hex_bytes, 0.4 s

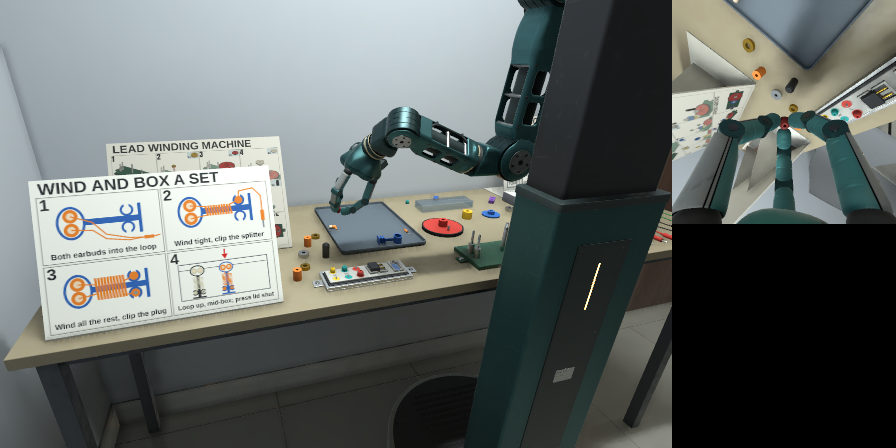R 11 327 856, -44 90 2, 32 18 -93, 11, tips 0 -14 152, 13 8 153, -11 6 153. Base. Camera 468, 0 40 92, 100 -1 0

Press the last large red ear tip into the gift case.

894B528B568FB14862FFF800800800800800800800800800800800800
